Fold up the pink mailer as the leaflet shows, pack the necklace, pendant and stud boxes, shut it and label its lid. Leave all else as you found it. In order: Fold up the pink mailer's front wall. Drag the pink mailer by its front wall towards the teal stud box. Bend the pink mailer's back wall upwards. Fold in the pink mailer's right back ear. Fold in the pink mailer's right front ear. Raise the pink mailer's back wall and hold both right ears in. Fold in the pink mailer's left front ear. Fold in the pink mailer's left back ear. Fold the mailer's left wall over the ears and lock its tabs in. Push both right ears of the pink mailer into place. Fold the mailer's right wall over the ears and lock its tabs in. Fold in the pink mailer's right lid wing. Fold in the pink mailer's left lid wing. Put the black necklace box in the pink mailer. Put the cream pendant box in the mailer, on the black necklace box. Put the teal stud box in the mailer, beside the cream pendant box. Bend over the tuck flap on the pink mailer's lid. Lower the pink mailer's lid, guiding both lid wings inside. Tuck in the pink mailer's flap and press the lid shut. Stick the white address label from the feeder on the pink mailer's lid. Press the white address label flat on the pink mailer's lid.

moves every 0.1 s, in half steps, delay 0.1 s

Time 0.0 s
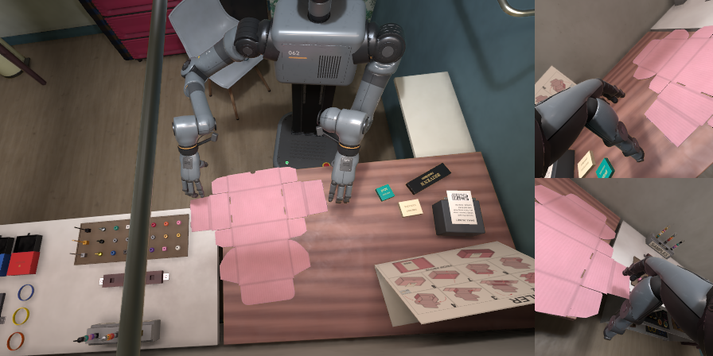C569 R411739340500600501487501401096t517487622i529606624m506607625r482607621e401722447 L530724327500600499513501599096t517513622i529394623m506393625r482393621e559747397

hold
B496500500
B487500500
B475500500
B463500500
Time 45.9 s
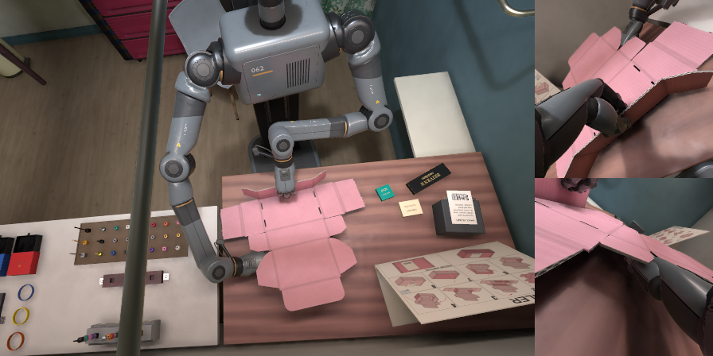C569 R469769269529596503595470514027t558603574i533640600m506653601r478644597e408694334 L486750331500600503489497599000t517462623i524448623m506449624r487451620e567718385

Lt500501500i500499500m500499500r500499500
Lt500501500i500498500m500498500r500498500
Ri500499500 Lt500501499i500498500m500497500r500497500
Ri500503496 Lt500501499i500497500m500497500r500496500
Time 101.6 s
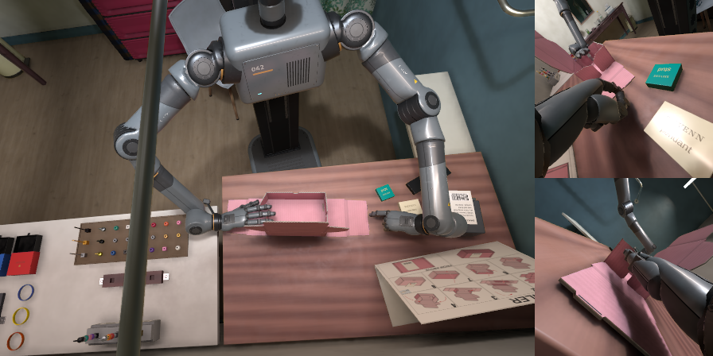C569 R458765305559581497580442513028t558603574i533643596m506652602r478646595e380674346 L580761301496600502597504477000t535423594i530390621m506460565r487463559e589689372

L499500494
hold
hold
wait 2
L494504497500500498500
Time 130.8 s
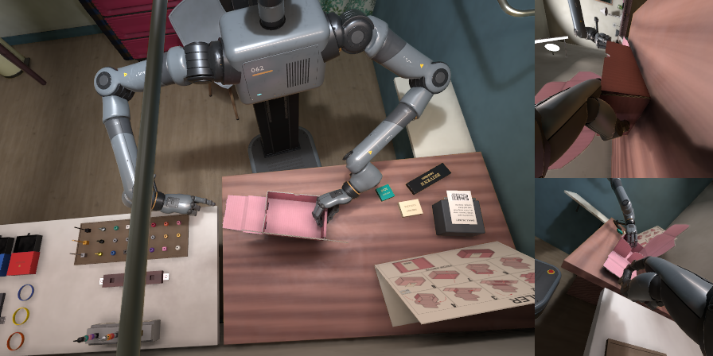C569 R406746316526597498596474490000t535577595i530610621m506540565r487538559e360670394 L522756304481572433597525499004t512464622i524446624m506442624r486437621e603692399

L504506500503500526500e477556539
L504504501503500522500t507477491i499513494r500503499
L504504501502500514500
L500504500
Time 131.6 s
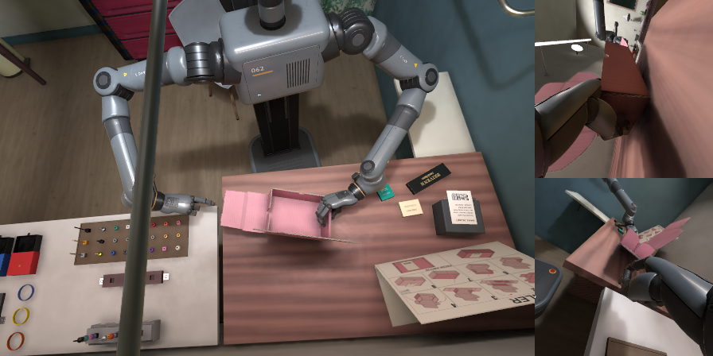C569 R406747315525597498596475491000t535577595i530610621m506540565r487538559e360670394 L523756304469569434591542501004t513464622i524445624m506441624r486437621e599701406

R498500502
R497498504 Lt505477491
hold
hold
hold
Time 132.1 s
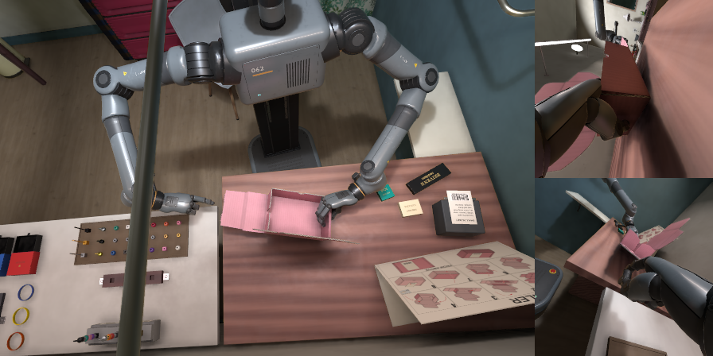C569 R405746316525597498596475491000t535577595i530610621m506540565r487538559e360669395 L523756304469569434591542501004t512464622i524445624m506441624r486437621e599701406

Rt500499501
Rt499488513i500499501m500499508r500499503
Rt495464527i500498502m500506534r501496519
Rt490439529i500496502m500532554r499520553
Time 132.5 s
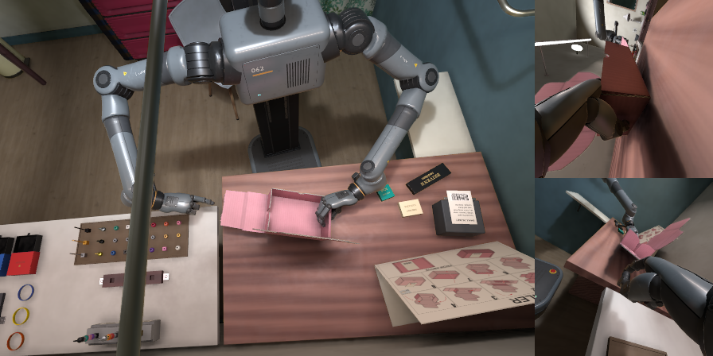C569 R405746316525597498596475491000t535571602i530610621m506539570r487537561e360669395 L523756304469569434591542501004t512463622i524445624m506441624r486437621e599701406

Rt486430516m500565548r496554558
Rt486445502m500559525r494571538
Rt490466496r496546511
Rm500513499r498518499
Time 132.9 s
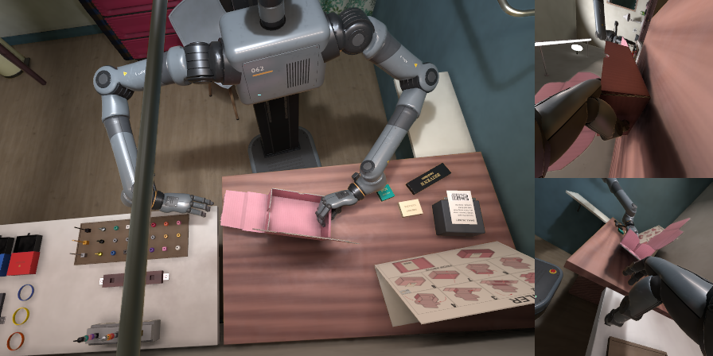C569 R405746316525597498596475491089t520498625i529606623m506599626r483593623e360669395 L523756304469569434591542501004t512463622i524445624m506441624r486437621e599700406

Rr499509498
hold
R510502499500500498500t500499500
R546506496499500492500
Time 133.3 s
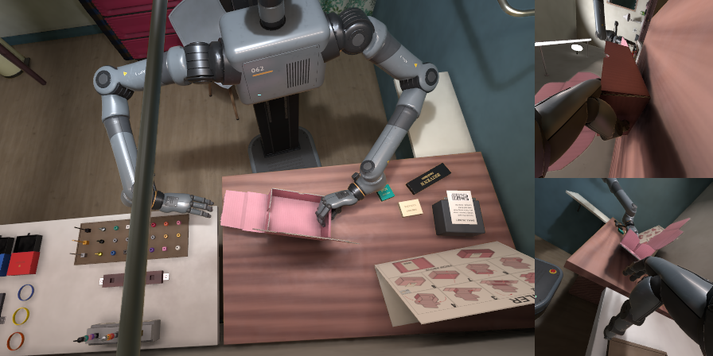C569 R406746316526597498596474491096t517487622i529606623m506607625r482606621e360670394 L523756304469569434591542501004t512463622i524445624m506441624r486437621e599701406

R582508496498500484500e506530487
R592508495497500478500e509540489
R584508496497500474500 L498504500500500498500t505478491i499514494
R570508495498500470500 L494504501500500486500
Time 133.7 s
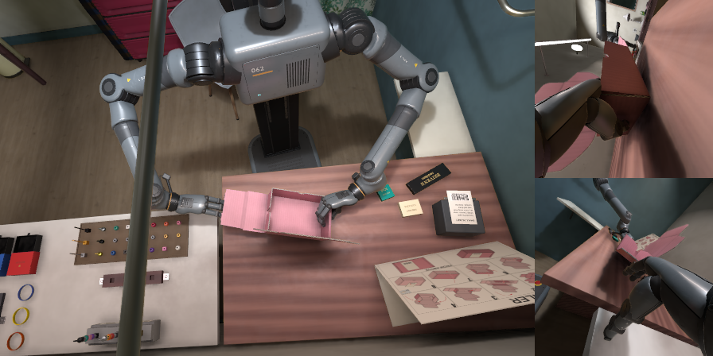C569 R425748315540592497591460491096t517487622i529606623m506607625r482607621e362679392 L523756304469569434591541501004t512463622i524445624m506441624r486438621e600700406

R558506495498500468500 L494508499499500474500
R546504494497500472500 L496508499499500474500i499515493
R538502495497500478500 L496508502500502480500
R538500495498500480500e518532496 L496506502498502482500
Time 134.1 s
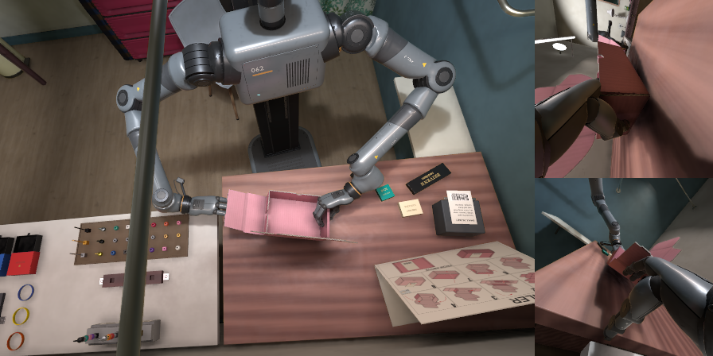C569 R435749314557582495582443492096t517487622i529606623m506607625r482607621e365689393 L522756303479572434596527500004t513463622i524444624m506442624r486439620e604688397

R544500497497500478500 L494506503497500476500
R548500496499500478500m500502499 L494506503496500470500
R532500498500500486500 L498504500496500468500
R512498499499500494500 L498504498496498470500
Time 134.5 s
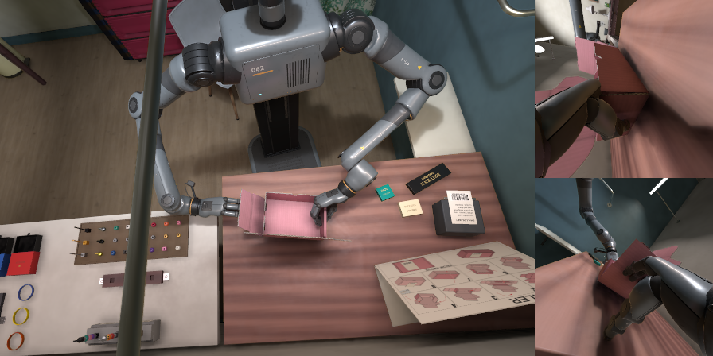C569 R444748313569572494572431493096t517487622i529605623m506606625r482607621e370698392 L521755304491573433599510498004t513463622i524444624m506442624r486440620e601695400

Ri500500501 L500504498498498480500
Lt503478491r500502500
L504504500498500496500
Ri500501499
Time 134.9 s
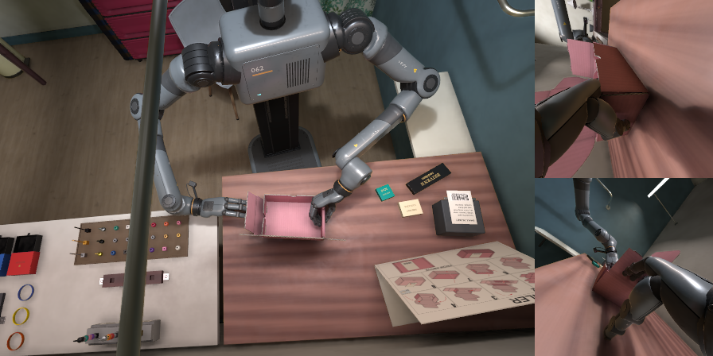C569 R445748313570571494571430493096t517487622i529605624m506607624r482607621e371699392 L521756304499573432600499498004t513464622i524444624m506442624r486441620e599699401

Rm500501500
Ri500502500
R502500498t500502501i499495502m500497501r500498500 Lt502478491i499516493m500505498r500502500
R517496492500496500500t500507502i499490502m500491501r501492500
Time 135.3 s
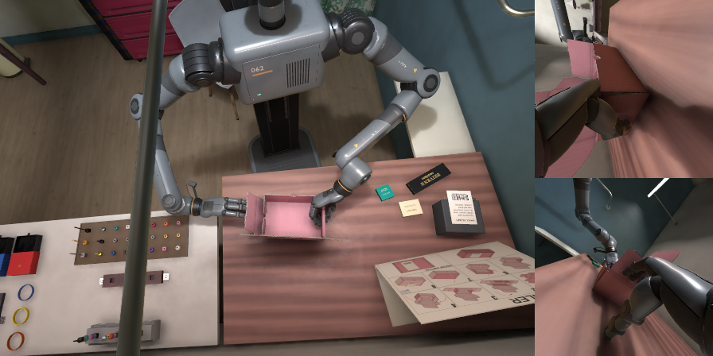C569 R445748313570571494571430493096t517487622i529605623m506607624r482607621e371699392 L521756304499573432600499498004t513464622i524444624m506443624r486441620e599699401

R536492483500494500500t500511502i499492501m500488500r501488500
R544486480500494500500t500511501i500496500m500490500r501489500
R544480482i500497499m500496499r500495500 Lt501478491r500503499
R541472489500498500500t500498500i500499500m500501500r500498500e499494478
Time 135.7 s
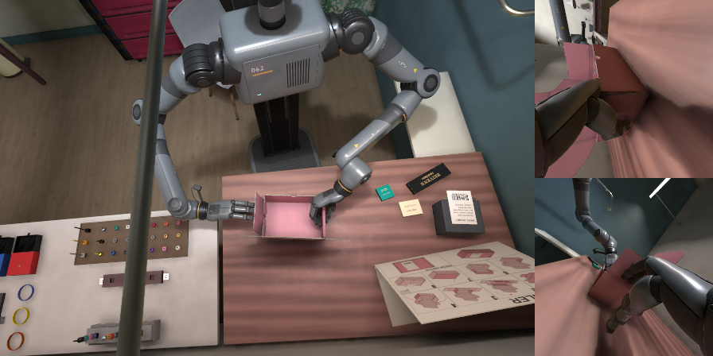C569 R452746310570571497571429496081t517498624i528595625m506595625r483594621e373701387 L521756304499573432600499498004t513464622i524444624m506443624r486442621e599699401

R538468495t500505501i500495501m500498500
R540470497499500504500t500518501i499489501m500493500
R546478498499500508500t501529501i499485500m500491500
R532488500t501524499i499489499m500493500
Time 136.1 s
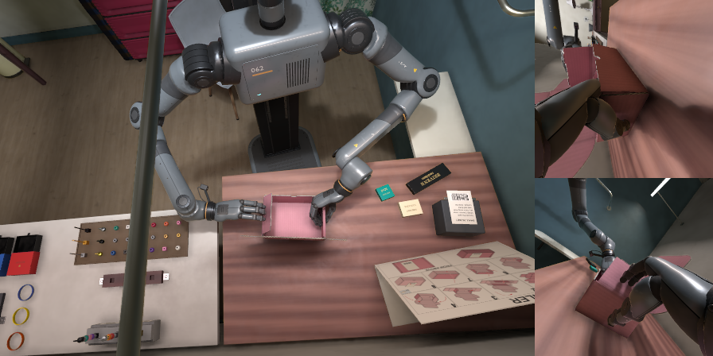C569 R461740309569572497572431496060t517510626i527582626m506589624r483593621e372699383 L521756304500573432600499498004t513464622i524444624m506443624r486442620e599699402

R514496500t500486497i501514499m500506500r500499500
Ri502521499m500510501
Ri502522498m500511500
Rt500494499i501510498m500502500
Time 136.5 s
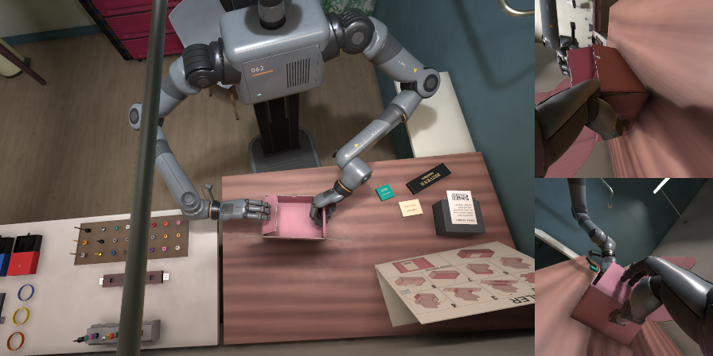C569 R464738309568573497573432496070t517506624i528592625m506591625r483593621e372699382 L521756304500573432600499498004t513464622i524444624m506443624r486442620e599699402

R510504499500500504500t500505500i500496500m500496500r500495500
R526506499501500510500i499492501
R532508498500500516500i499491501m500495500r500495500
R530512498500500520500t500504500i499493500m500495500r500495500e492472465
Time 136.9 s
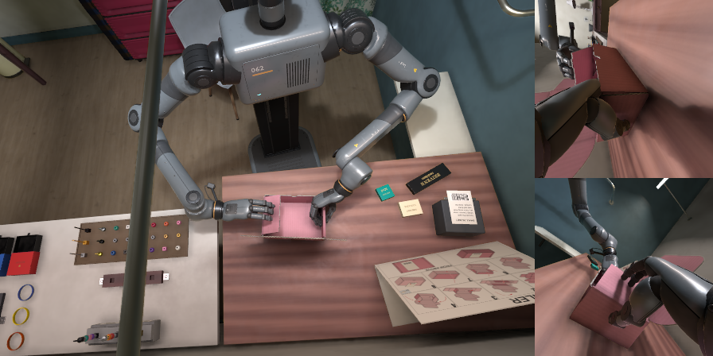C569 R467739309564577497576436496066t517507624i528592624m506587624r484588621e372698380 L521756304500573432600499498004t513464622i524444624m506443624r486442620e599699401

R524512497501500524500t500504500i499494500m500495500r500495500 Lt500478490i499517492
R518510498500500528500i499495500m500495501r500495500
R512510499500500532500t500504500i499494500m500495501r500495500
R510510499500500532500i499495500m500496500r500495500
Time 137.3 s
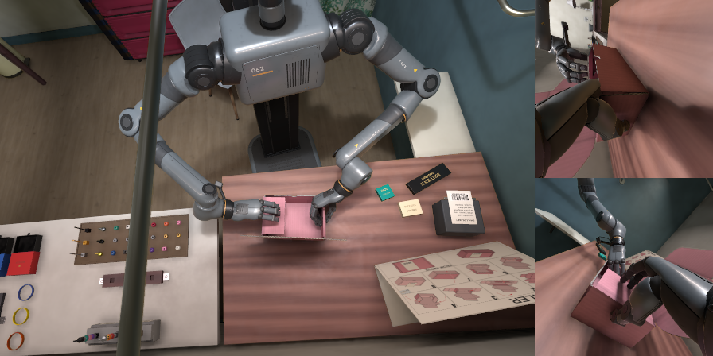C569 R472743308545589498589455496054t517512624i527583625m506581625r484582621e370688369 L521756304499574432600499498004t512464622i524444624m506443624r486442620e599699401

R508512497496500533500t500504500i500495500m500495500r500495500
R506514497490500532500t500499500i500495500m500495500r500495500
R504516498485502528500i500495500m500495500r500495500
R502518498481502527500i500495500m500501500r500495500
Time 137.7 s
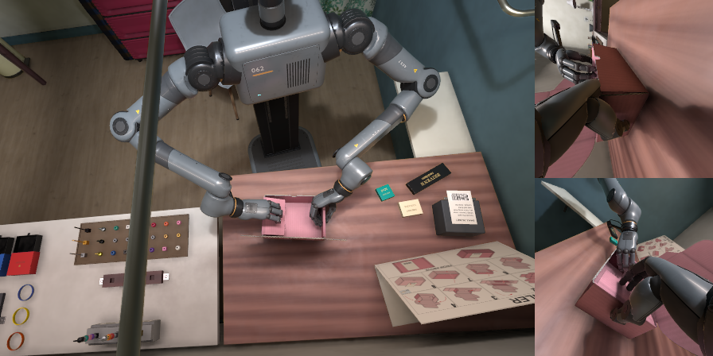C569 R473745308525597493597475497048t517513624i526577625m506577625r485576621e371682363 L521756304499574432600499498004t512464622i524444624m506443624r486442620e599699401

R498518496477502525500i500495500m500502500r500495500
R498516496474504521500t500507500i500497500m500498500
R496516497472504518500
R494514497470504516500t500508499i500497499m500496499r500498500
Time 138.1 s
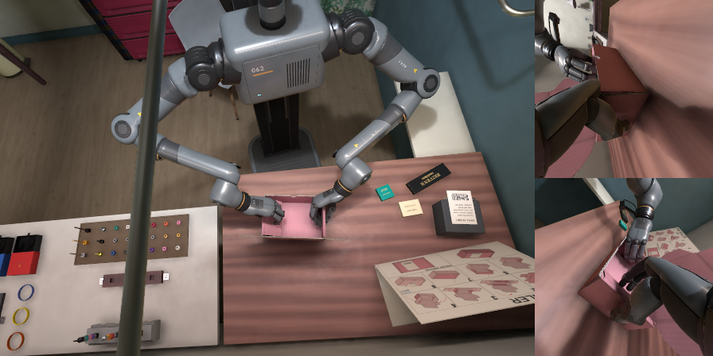C569 R471749306506596473600493498042t517516624i526574625m506575625r485571621e371685364 L521756304499574432600499499004t512464622i524444624m506443624r486442620e599700401

R494514497467504512500t500506499i500496499m500496499r500497500 Lt500478491m500504499
R494512497467504508500i500496500m500496500r500496500e501536538
R494510497469502508500t500503500i500496500e503534538
R493508495470502506500t500503500i500496500m500498500r500498500
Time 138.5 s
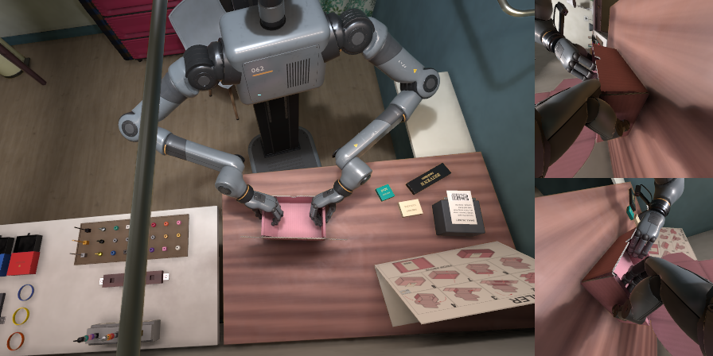C569 R470751306499589454600499496034t517521623i526572624m506571624r486567621e371690370 L521756304500574432600499499004t512464622i524444624m506443624r486442620e599700401

R491508493470502504500t500504500i500496500m500498500r500498500
R489508495472500503500i500495500m500497500r500498500
R489508495476500503500t500503500i500495500r500497500
R491506493480500500500t500504499i500494499m500497500r500497500
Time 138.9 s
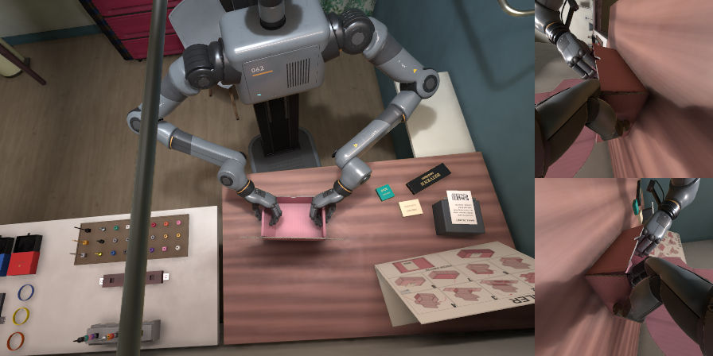C569 R469751305497577437600500496028t517524623i526570625m506568624r486565621e372698379 L521756304500574432600499499004t512464622i524444624m506443624r486442620e599700402

R493506495488500501500t500505499i499494499m500497500r500497500 L502504500
R494504497494502503500t500506499i499493499m500497500
R496502497t500506499i499493499m500497499r500498500
R496502497t501506499i499492498m500497499r500498500
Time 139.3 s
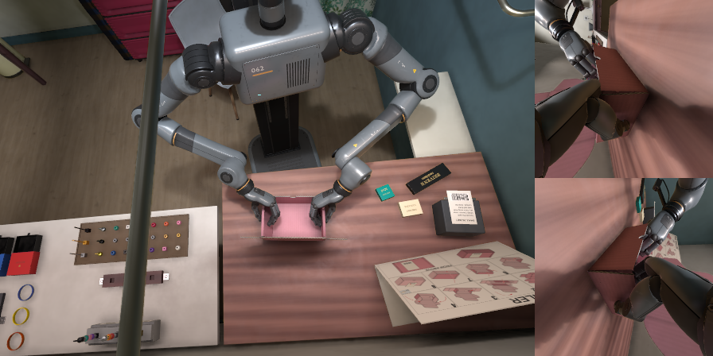C569 R468752304496572431600501495020t517529622i525566624m506565624r486562621e373701385 L521755304500573432600499499004t512464622i524444624m506443624r486443620e598700402

R496502499500500500500t501507498i499492498m500497499r500497500
R498502498t501508498i499491498m500497500
Rt501508498i499490498m500497500
Rt501509498m500496500r500499500
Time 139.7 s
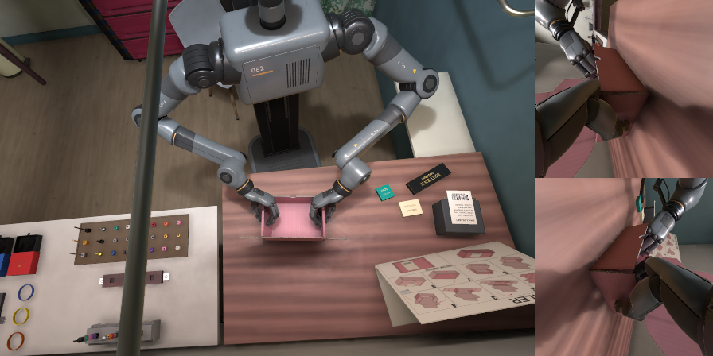C569 R468752304496572431600501495017t517531622i525565625m506562624r486559621e373701385 L521755304500573432600499499004t512464622i524444624m506443624r486443620e598700402

Rt501511497i499489497m500496499r500499500
Rt501513497i499488497m500496499r500498500
R498500498501500490500t502514496i499487496m500495498
R496498499499500478500t502515496i499487496
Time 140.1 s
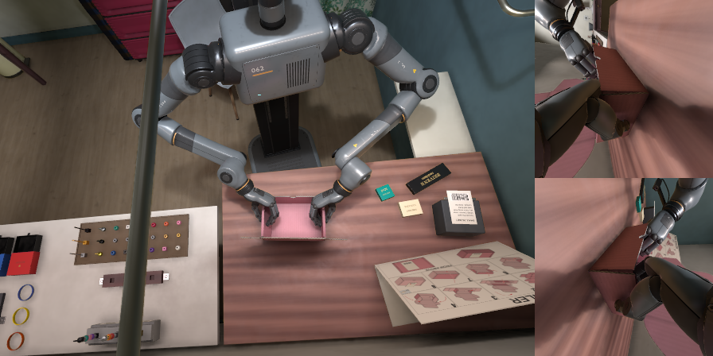C569 R468752304499572431600497495014t517531622i525563625m506561624r486558621e373701386 L521756304500573432600499499004t512464622i524444624m506443624r486443620e598700402

R496498499498500470500t502517495i499487496m500494498r500496499 Lt499478491
R498496498498500468500t502518494r500495498
R500496500499500478500t503518494m500494498
Rt503520494m500494498r501492497
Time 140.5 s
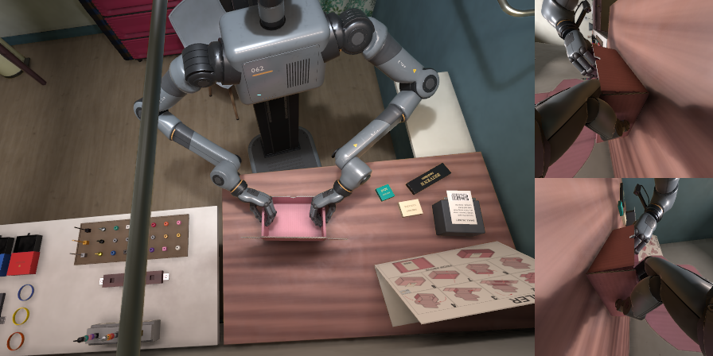C569 R467752304513570430597478496008t516533622i524556623m506559624r486560622e373703394 L521755304500573432600499499004t512464622i524445624m506443624r486443620e598700402

R502498498t504520493m500494498
Rt504521493i499493498
Rt504522492m500494497r501491496
Rt504523491
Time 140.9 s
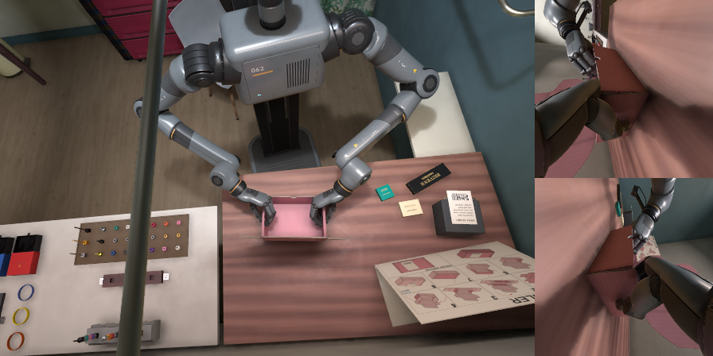C569 R467752304513570430597478496007t516533622i524556623m506558624r486560622e373702394 L521755303500573432600499499004t512464622i524445624m506443624r486443620e599700402

R502504500t505525490i499491497m500492497
R502510500i499493497
R502514500m500492497
R500518500502502498500
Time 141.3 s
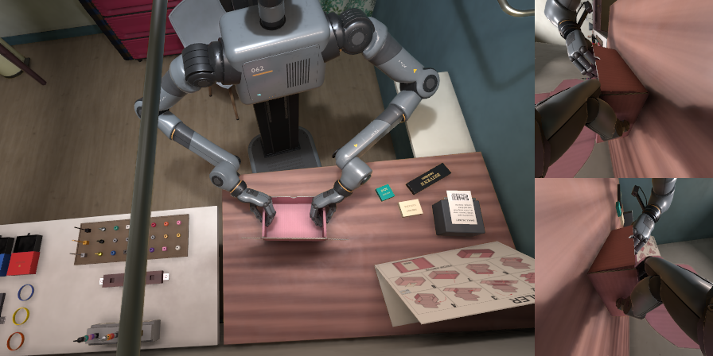C569 R467752304513570430597477496004t515534622i524554623m506557624r486560622e373703394 L521756304500573432600499499004t512464622i524445624m506443624r487443620e599700402

R500522500
R500526500r501490496
R500530500t505524491i499489496r501494498
R500532498
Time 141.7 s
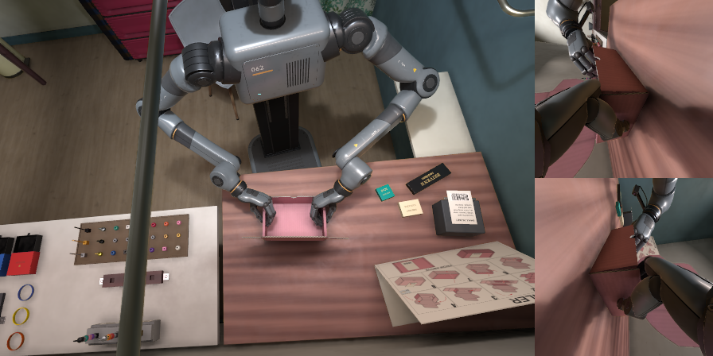C569 R468753304514569429597477496004t514535622i524554623m506557624r486561622e374704395 L521756304500574433600499500004t512464622i524445624m506443624r487443620e599700401

hold
hold
hold
R496518502 L499504506502502498500
R493510507504500500500 L498506514506500497500
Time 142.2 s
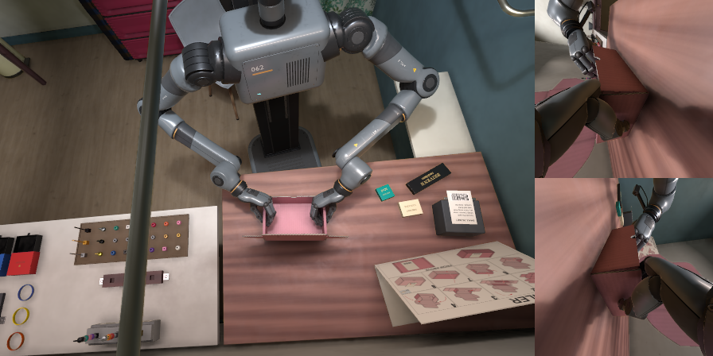C569 R468753304514569429597476496003t512535621i524553623m506557624r486562622e375705395 L521756304501574433600499500004t512464622i524445624m506443624r487443620e598700401

R488508501502496500500 L494508515504498498500
R485510494502492500500 L490506513502494498500
R485510490502492500500 L487506512500492498500
R484512488502492500500 L487506508500492498500
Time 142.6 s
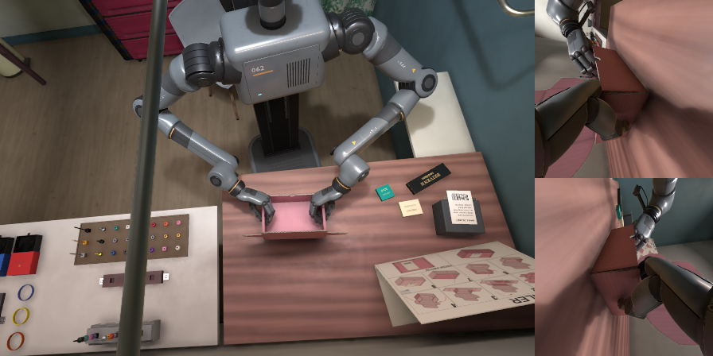C569 R466753304517569430597476499004t513536622i524554624m506558625r486562622e372701394 L520756307503576435600498503004t511464622i524445624m506443624r487443620e598702404

R484512488502492500500 L487506508500494498500
R485512490502494502500 L489506509500494498500
R489512493502496502500 L493506507m500502499
hold
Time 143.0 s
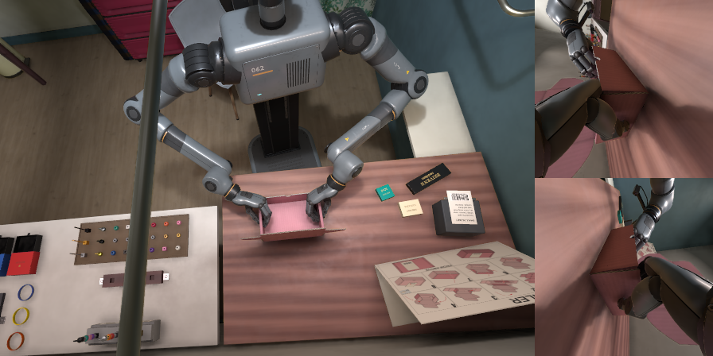C569 R464753303521570431597476506004t513536622i524554624m506558625r486562622e369695388 L518756308508575435600498510004t511464622i524445624m506443624r487443620e594708407

hold
L500502498500500500500
hold
hold
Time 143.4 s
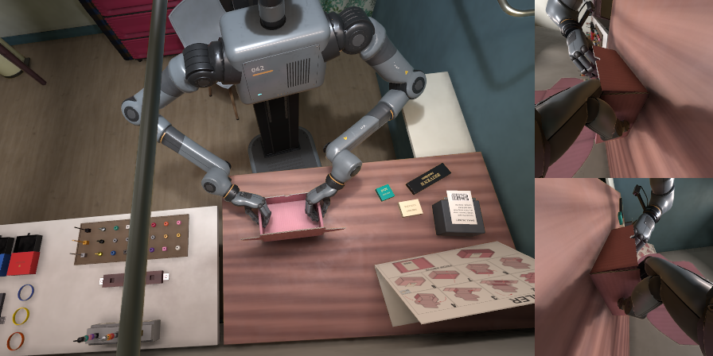C569 R464753303522570432597476507004t513536622i524554624m506558625r486562622e368694387 L518756309508576435599498511004t511464622i524445624m506443624r487443620e593709408

hold
L500500498500500500500
hold
Rt505522491i499488494r501492497
hold
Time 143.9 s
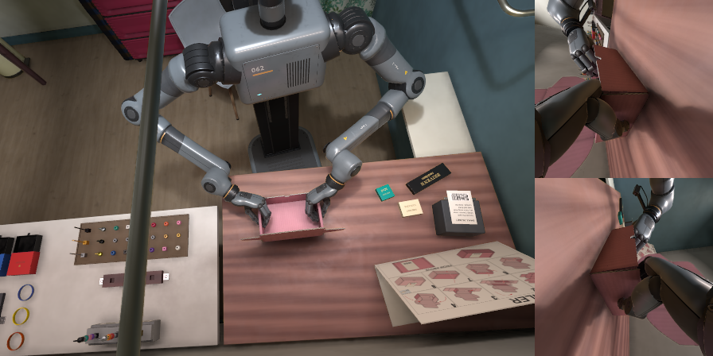C569 R464753302522570432597476507004t513536622i524554624m506558625r486562622e368694387 L518756308508576435599499512004t511464622i524445624m506443624r486443620e593709408

Rt505521493r501493497 Lt501479492i499516493
R496510499501502508500t503510497i500494498m500496498r500496499 Lt500490497i499508497m500501500r500501500
R496510502499500522500t501500500i500500501m500500501r500500501 Lt500501500i500500499m500499500r500499500
R497508504500500530500t500499500i500501500m500501500r500501500 L500500500500502498500i500499500
R497506506500500532500t500498500i500501500m500502500r500502500 L500496502500504498500t499501500i500499500m500498500r500498500
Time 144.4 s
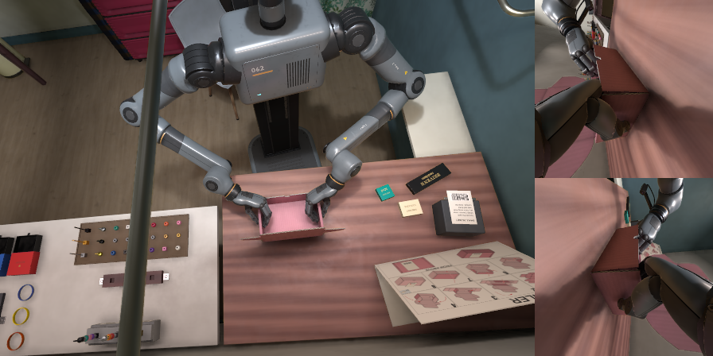C569 R464753303513571431599489507007t513535622i524557625m506559626r486562623e368692384 L518756308508576435599499511007t512466622i524443624m506442624r486442620e593709408

R497502504499500524500t500498500i500501499m500502499r500503499 L499484506506506503500t499502500i500499500m500498500r500497500
R498494502t500497500i500502500m500503500r500504500 L500466512516508512500t499503500i500498500m500497500r500496500
R499486508508496501500t502492501i501510500m500508500r499507499 L500454520522508517500t502508501i501491500m500492500r499492500
R498478518522490495500t503492501i501511500r500505499 L500448528523508521500t504506501i501489500
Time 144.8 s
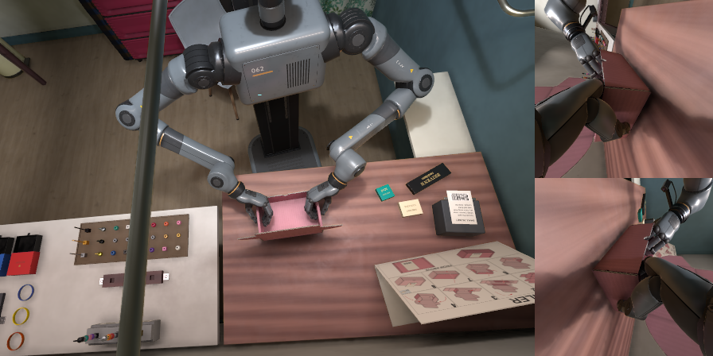C569 R463752304506574433600499508015t513531622i525561624m506563625r486567622e367687379 L517750311500582443600505506015t512469622i525439624m506438624r486437620e599700404

R497470527531488490500t503495501i501508500r500502499 L499444538521508524500t504505501i501492500
R496466533533488488500t502498501i500502500 L502438546519508526500t503502500i500498500r500498501
R494464531527492487500r500499500 L501450538515506520500t502501500
R493468525517496490500 L500478520
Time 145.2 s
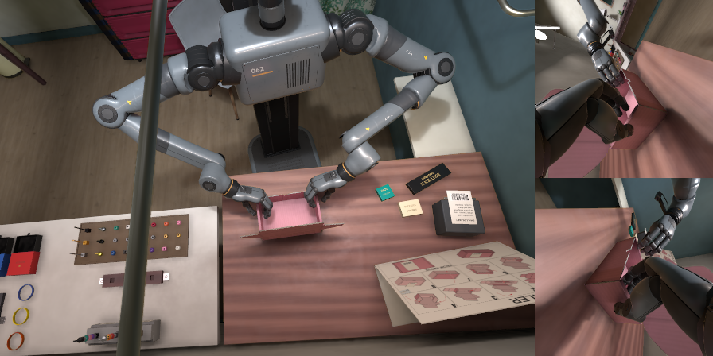C569 R463746310516584449598490515026t516526623i525568624m506568625r485569621e364669371 L517739320484587454598520503025t516474623i526431624m506433624r486432621e606689405

R493474523511496491500
R495476521511496491500
R497476523511498493500
R496476519509498493500 L500500500
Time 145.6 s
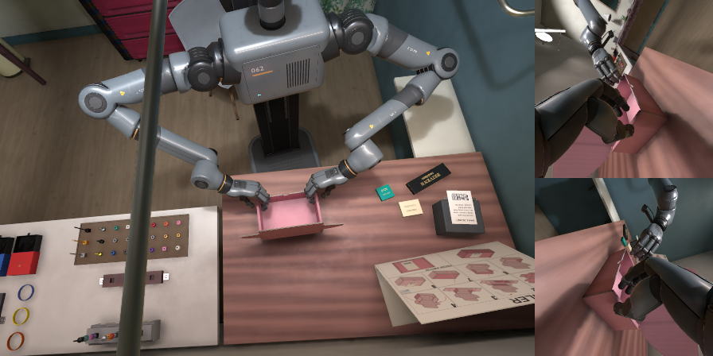C569 R462740316524587457597481516026t516526624i525568624m506568625r485569621e364654369 L516737321482588455598522503025t517474623i525432624m506433624r486432621e607686406

R498486512
hold
hold
hold
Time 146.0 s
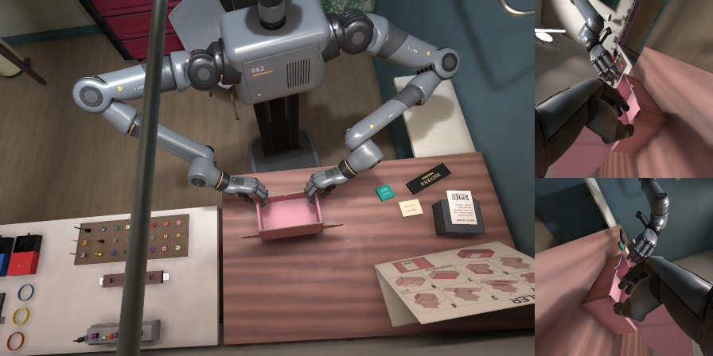C569 R462737318527588460596478516026t516526624i525568624m506568625r485569621e365648369 L516737321482588455598522503025t517474623i525432624m506433624r486432621e607686406

hold
hold
L502498502
R502500500 L502496504
hold
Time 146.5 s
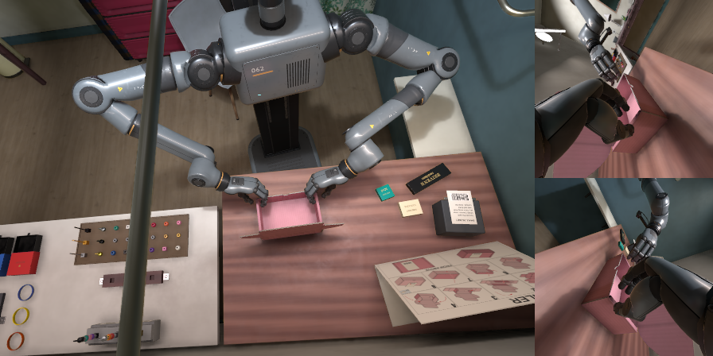C569 R462737318527588460596478516026t516526624i525568624m506568625r485569621e365648369 L517737321482588455598522503025t517474623i525432624m506433624r486432621e607686406

hold
hold
B493500500
B478500500
L499498504500500500500 B463500500
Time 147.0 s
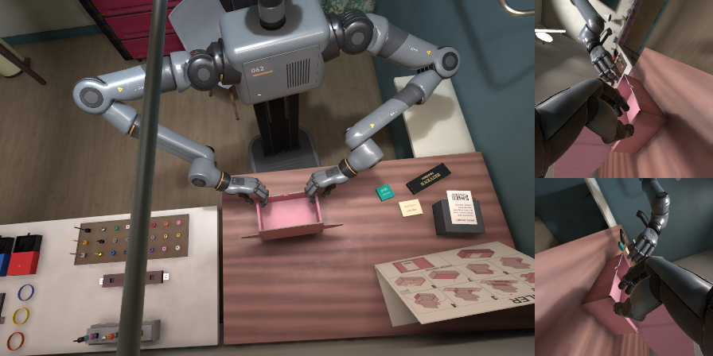C569 R462738319527588461596478516026t516526624i525568624m506568625r485569621e364648372 L516738323482588456598522503025t517474623i525432624m506433624r486432621e607685410

B456500500
R497494510 B458500500
B468500500
B484500500
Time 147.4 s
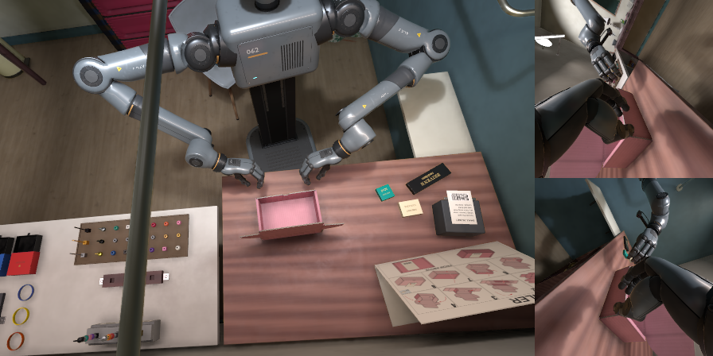C569 R457737339527587460596478517026t516526624i525568624m506568625r485569621e360648390 L512736343482587455598522503025t517474623i525432624m506433624r486432621e603685427

L503506490
hold
hold
hold
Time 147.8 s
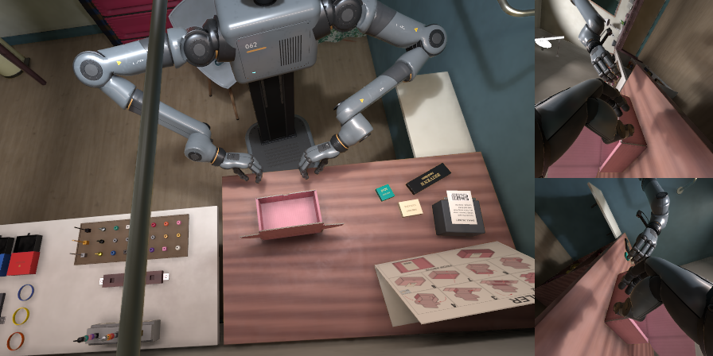C569 R457738339527588460596478516026t516526624i525568624m506568625r485569621e360648390 L512737343482588456598522503025t517474623i525432624m506433624r486432621e603685428

hold
hold
hold
hold
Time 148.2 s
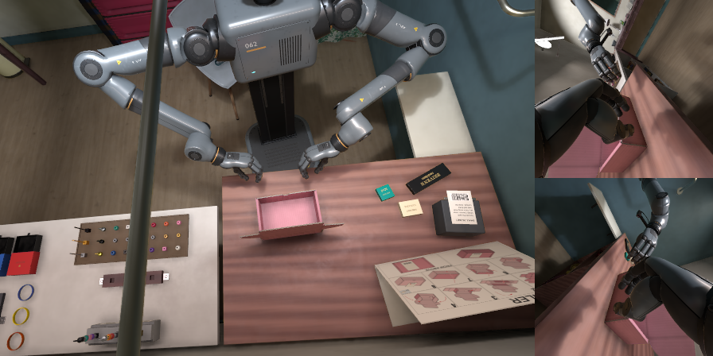C569 R457737340527588460596478517026t516526624i525568624m506568625r485569621e360648390 L512737344482588456598522503025t517474623i525432624m506433624r486432621e603685428

hold
R495498491504500498500 L495498495502498500500
R489496479505500493500 L492498485506494501500
R489496475507500493500 L489500479508492501500
